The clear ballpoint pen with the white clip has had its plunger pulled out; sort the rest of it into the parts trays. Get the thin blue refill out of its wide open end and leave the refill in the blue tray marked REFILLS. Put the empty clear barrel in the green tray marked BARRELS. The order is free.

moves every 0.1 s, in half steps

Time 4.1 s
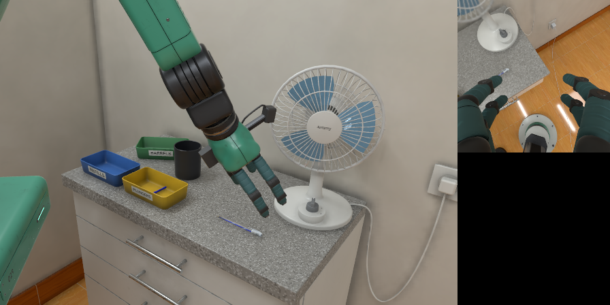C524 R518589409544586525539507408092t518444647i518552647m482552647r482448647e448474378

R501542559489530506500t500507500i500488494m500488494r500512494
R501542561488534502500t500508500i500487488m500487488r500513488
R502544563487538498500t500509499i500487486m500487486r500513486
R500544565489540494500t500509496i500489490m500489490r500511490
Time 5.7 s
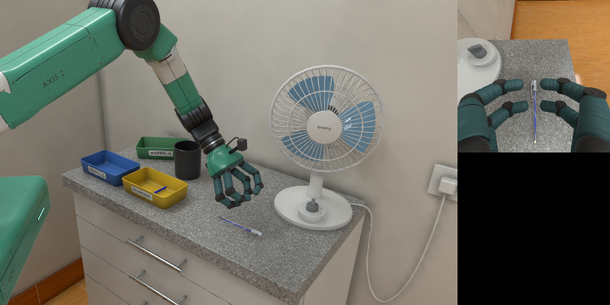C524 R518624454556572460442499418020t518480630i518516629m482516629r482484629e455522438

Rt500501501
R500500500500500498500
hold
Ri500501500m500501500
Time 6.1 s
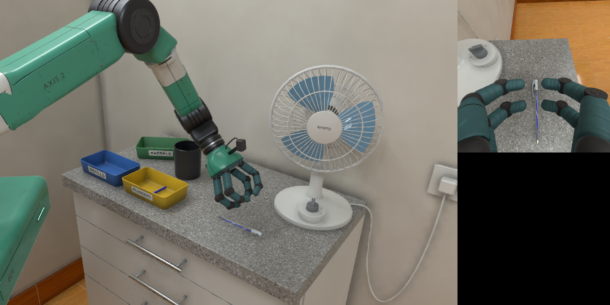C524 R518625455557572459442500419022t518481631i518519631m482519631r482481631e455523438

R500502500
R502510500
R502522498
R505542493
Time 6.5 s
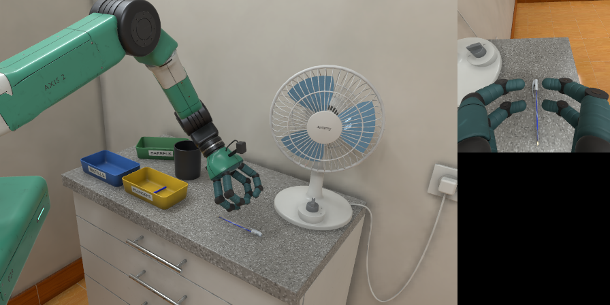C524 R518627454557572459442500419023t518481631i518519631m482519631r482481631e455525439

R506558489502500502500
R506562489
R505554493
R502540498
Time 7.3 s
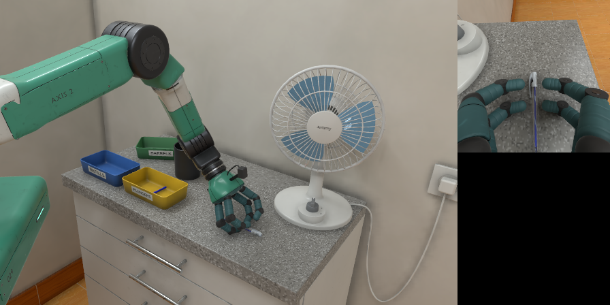C524 R520641452556572460442500419023t518481631i518519631m482519630r482481630e459535441

hold
Rt500504500i500496500m500497501r500503501
Rt500505500i500495500m500496501r500504501
Rt500505500i500495500
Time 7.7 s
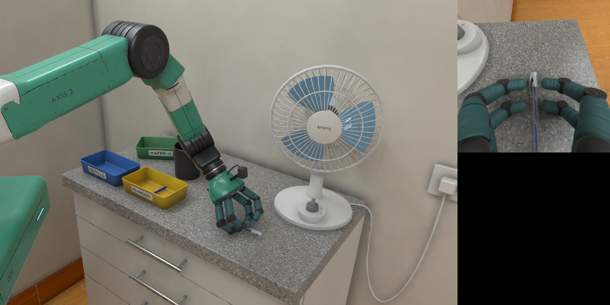C524 R520641453556573460442501419017t518484631i518517631m482518630r482482630e459535441

Rt500503500i500495500m500496501r500505501
Rt500503500i500495500m500496501r500505500
Ri500495500m500496501
Rt500503500i500495500m500496501r500505501
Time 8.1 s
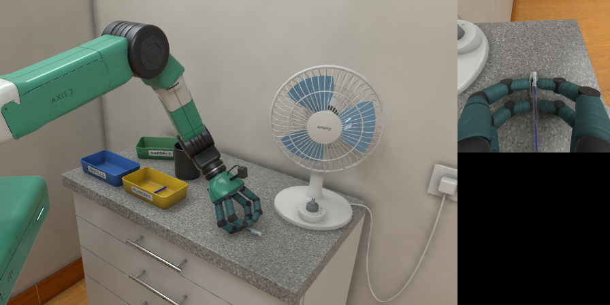C524 R520641452556573460442500419008t518488631i518511631m482515630r482487630e459535441

Rt500503500i500495500m500496501r500504501
Rt500504500i500495500m500496501r500504501
Rt500504500i500496500m500495501r500505501
Rt500504500m500501500r500499500
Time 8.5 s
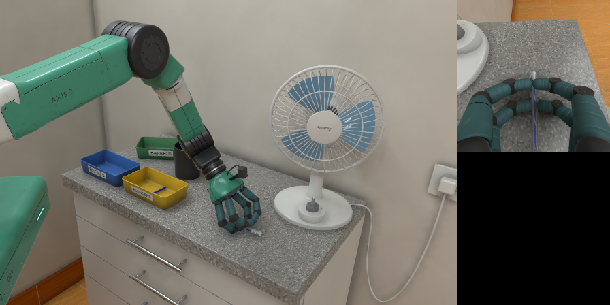C524 R520641453556573460442501419000t518492631i518506631m482512631r482490631e459535441

Rt500504500m500501500r500499500
Rt500500499i500497498m500497499r500503499
R500500498t500500498i500496497m500496499r500504499
R498492498
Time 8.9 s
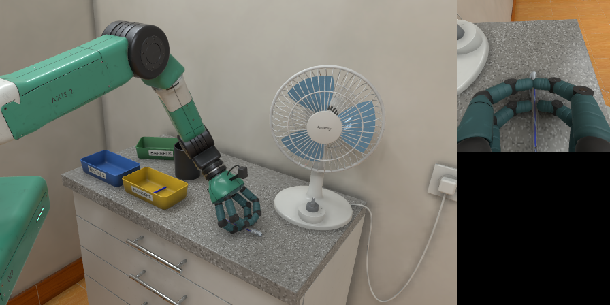C524 R520641452556573460442500419000t518492631i518505631m482512630r482490630e459535441

R500482500
R500470500
R500464500
R500464500
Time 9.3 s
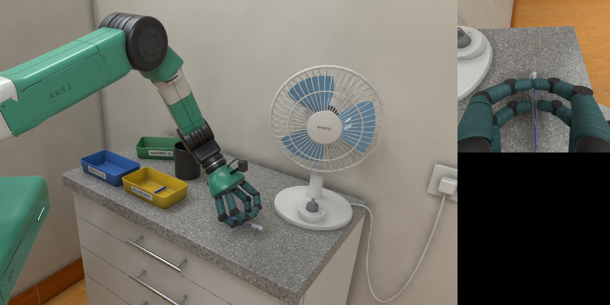C524 R520636452556573460442500419000t518492630i518505630m482511630r482490631e458530440

R500466500
R500470500
R500482500
R500494500
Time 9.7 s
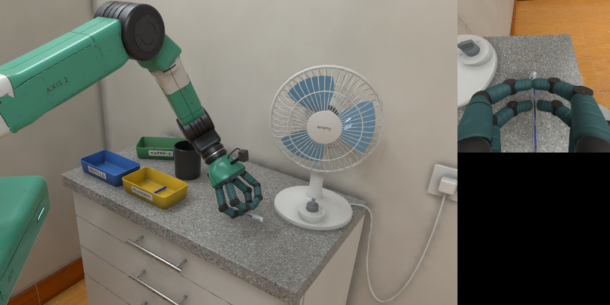C524 R520630452556572460442500419000t518492630i518505630m482511630r482490631e457526438

hold
hold
R491494506
R480486512502498498500
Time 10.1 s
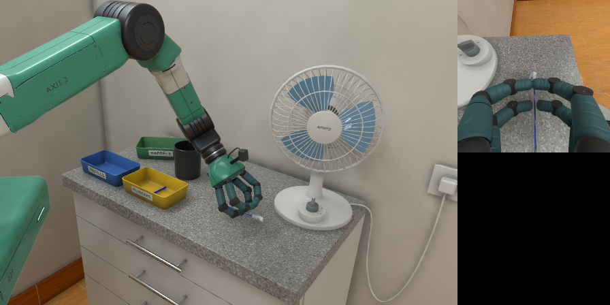C524 R519630453556572460442500419000t518492630i518505630m482511630r482490631e456525438

R458474524506496497500
R440466536509496496500
R423462545511494494500
R417464548513494493500
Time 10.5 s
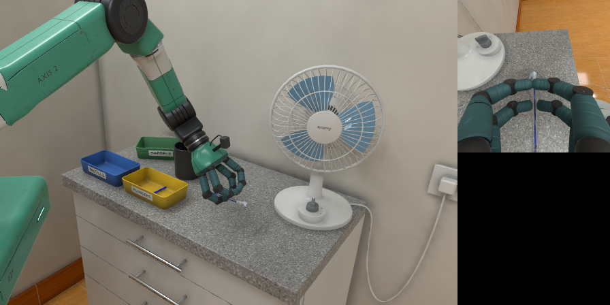C524 R510624458559573465444506417000t518492630i518505630m482511630r482490631e447518440

R414466551515492493500
R412470551515492493500
R412474551517492493500
R410478552517492493500
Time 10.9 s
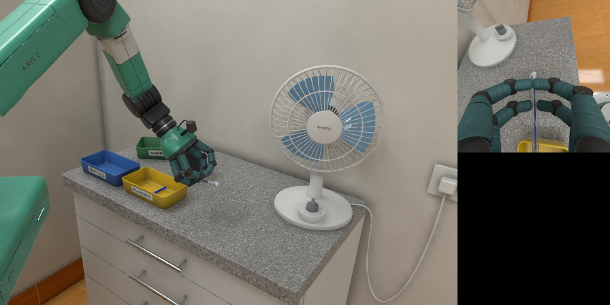C524 R492617469565572476450518415000t518492630i518505630m482511630r482490631e433510442

R412480551519490494500
R410484552519490494500
R410484552519490492500
R412488551519490492500
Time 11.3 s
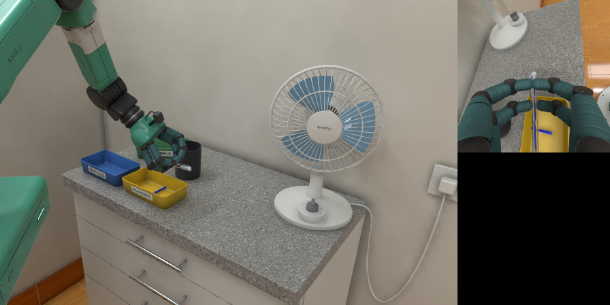C524 R473613480570571491457532416000t518492630i518505630m482511630r482490631e419506444

R410490552519490494500
R410492552519490494500
R408496552521490494500
R410498552519490494500
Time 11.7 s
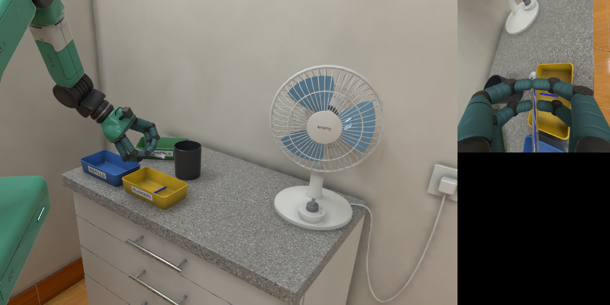C524 R454611492573568506465546418000t518492630i518505630m482511630r482490631e405506445

R410502552519490494500
R410506553519490494500
R410510553518490497500
R410514552516490497500
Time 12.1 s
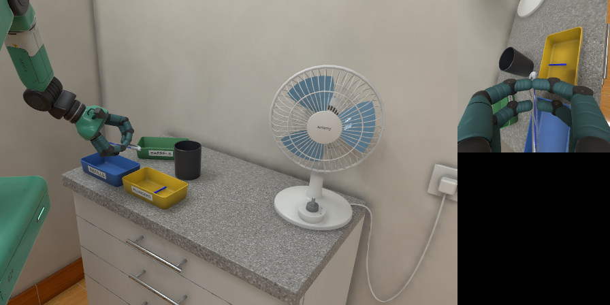C524 R433612505575562522473559424000t518492630i518505630m482511630r482490631e392511447

R412518551516490497500
R414524551516490497500
R421530547514492497500
R430534542512494498500
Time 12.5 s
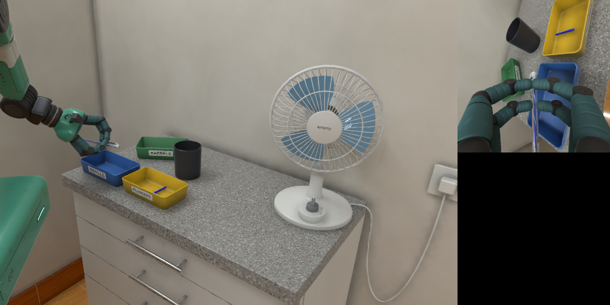C524 R415616515575558533479567429000t518492630i518505630m482511630r482490631e381520450

R449530530508496499500
R471520518506496499500
R487510508
hold
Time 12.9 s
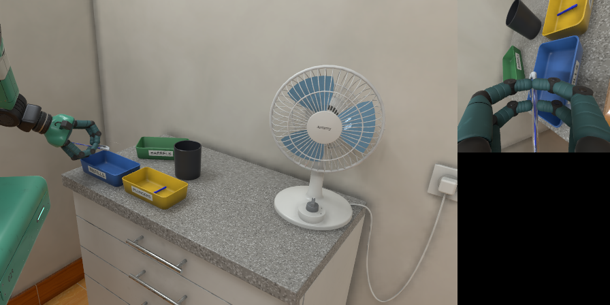C524 R408621520574555537482571432000t518492630i518505630m482511630r482490631e376528451

hold
hold
R498506500501500506500
R494512501503500516500
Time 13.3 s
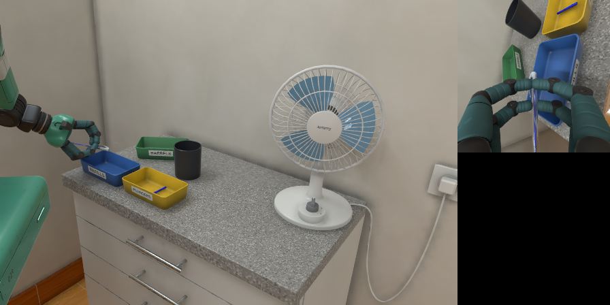C524 R407621520574556538481571432000t518492630i518505630m482511630r482490631e376527451

R492520501505500528500
R490524502509500537500
R492522501510500543500
R496514501510500545500
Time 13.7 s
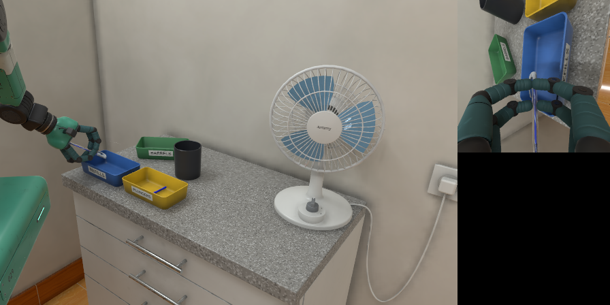C524 R405626521558570541464568436000t518492630i518505630m482511630r482490631e380522450

R508500499510498545500
R514486497508498543500
R516480497506500533500
R514484497504500522500
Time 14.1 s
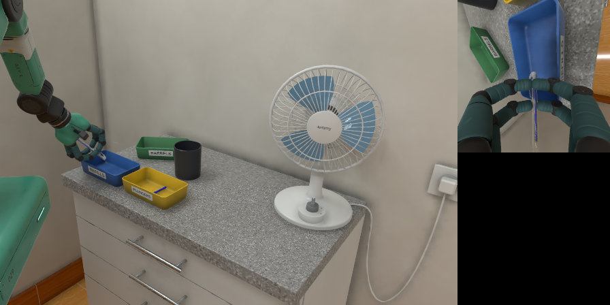C524 R406625520536581546446559440000t518492630i518505630m482511630r482490631e391513448

R507492497502500512500
hold
hold
hold
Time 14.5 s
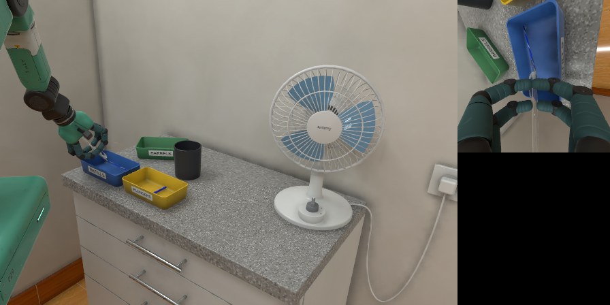C524 R407624520532582547443556441000t518492630i518505630m482511630r482490631e393511447

hold
hold
R494496503
R489492504
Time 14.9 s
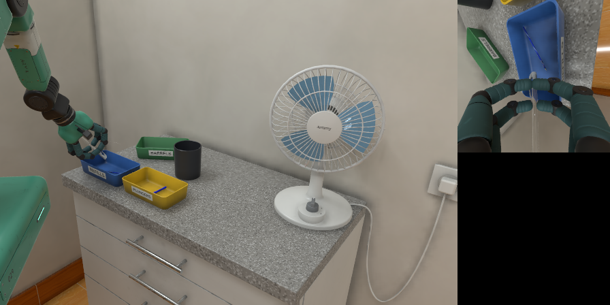C524 R407624520532582547443556441000t518492630i518505630m482511630r482490631e393511447

R479484506
R469476508
R463472509
R461470511500498498500
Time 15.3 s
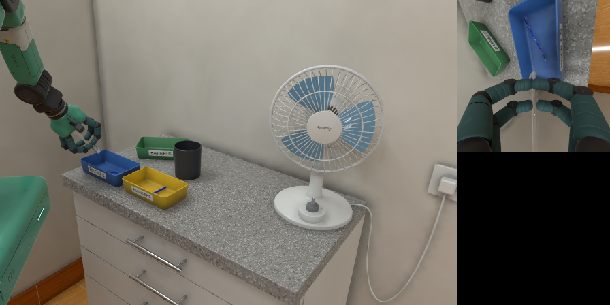C524 R401619522532582547443556441000t518492630i518505630m482511630r482490631e389509445

R479468520501494494500
R502466530502488487500
R537470544498480476500
R567476555493476465500
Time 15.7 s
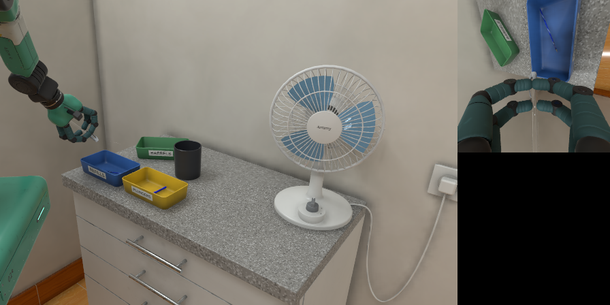C524 R401613528536579550454561436000t518492630i518505630m482511630r482490631e389508445

R586482559488470456500
R593488560483466450500
R597490559477464445500
R594494558475466442500
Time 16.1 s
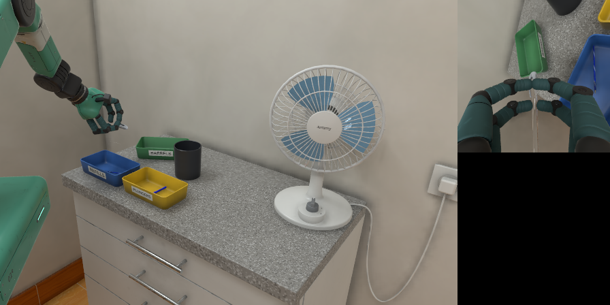C524 R418610539548572551486563423000t518492630i518505630m482511630r482490631e395517451

R597498559473468442500
R596502557473472444500
R598506557474478446500
R592510556477482451500
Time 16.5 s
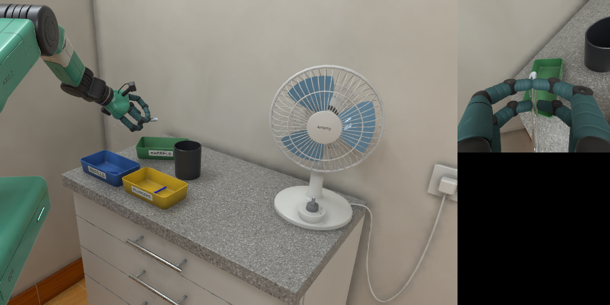C524 R439609551564559549527543414000t518492630i518505630m482511630r482490631e402533457

R581516550484488460500
R569520540492492469500
R544518526498496480500
R523514516500498490500
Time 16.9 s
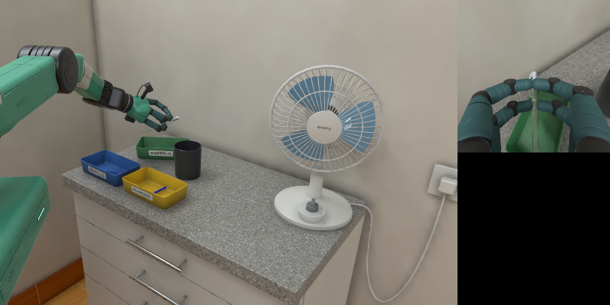C524 R455612560574547549542525413000t518492630i518505630m482511630r482490631e407552461

hold
R503502504502500498500
R500500502
hold
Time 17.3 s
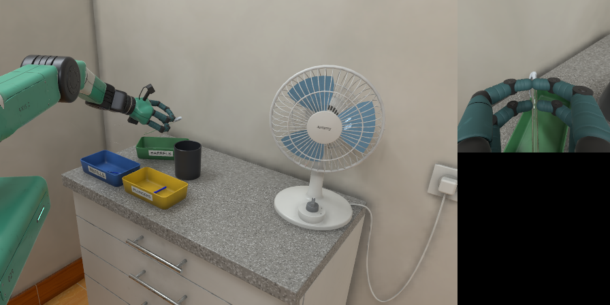C524 R457613562575544549543524413000t518492630i518505630m482511630r482490631e408556461

hold
R500510502499498496500
R501522504497496493500
R501540504496494489500
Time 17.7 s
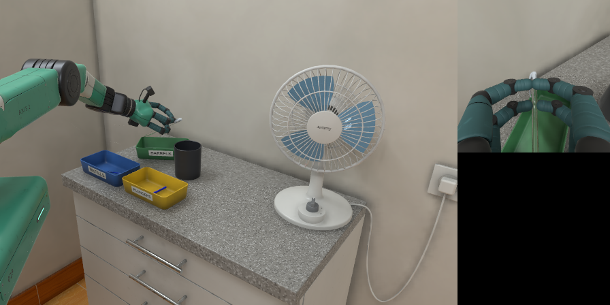C524 R457614562575543550544523413000t518492630i518505630m482511630r482490631e408559461

R501550504496492489500
R498550502499494492500
R500544502
R500530500
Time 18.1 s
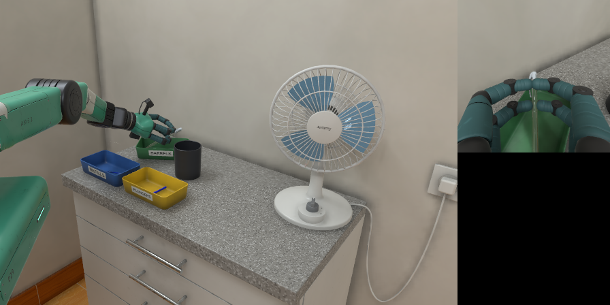C524 R457624562576540552549518415000t518492630i518505630m482511630r482490631e407570461

R500518500
R500508500
hold
hold
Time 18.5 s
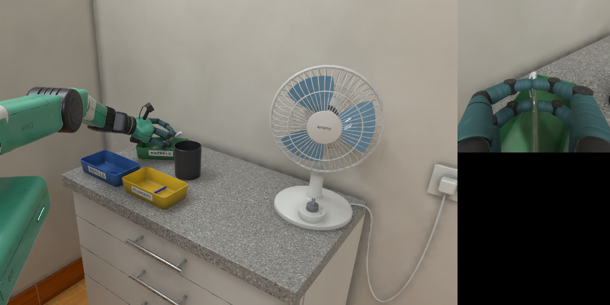C524 R457628562576539552549518415000t518492630i518505630m482511630r482490631e407573460

hold
Ri500498499m500497499r500503499
Rt500497500i500503500m500500499r500499500
Rt500494500i500509500m500503500r500495500
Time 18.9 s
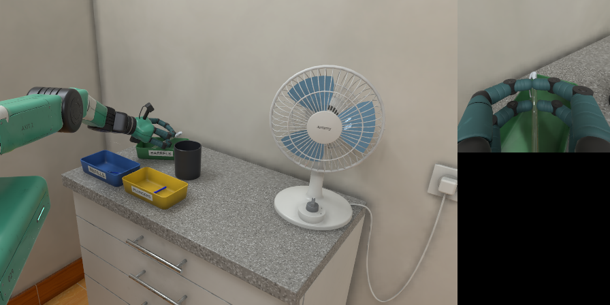C524 R457628562576539552549518415000t518492630i518505630m482511630r482490631e407573460

Rt500493501i500510500m500504500r500494500
hold
Rt500498500
hold
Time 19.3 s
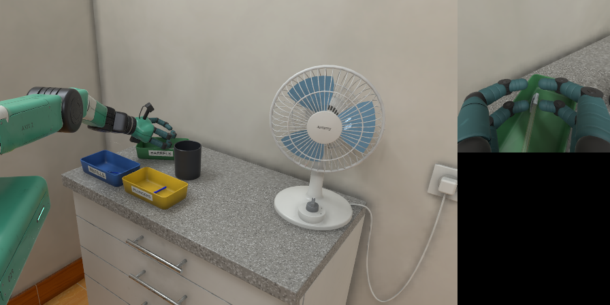C524 R457627562576539552549518415014t518485631i518515630m482515630r482485631e407573460

hold
R500496500
R500488500
R500474498t500489501i500512500m500511500r500489500
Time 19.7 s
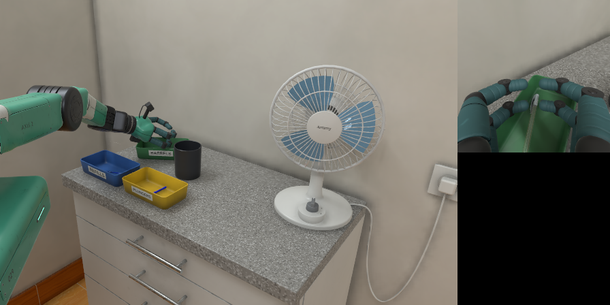C524 R457626563576539552549518415014t518485630i518515630m482515630r482484631e407571461

R499456496t500481504i500523509m500523509r500477509
R497440493t500480510i500523511m500523511r500477511
R495430485t500485510
R493428475i500507504m500507504
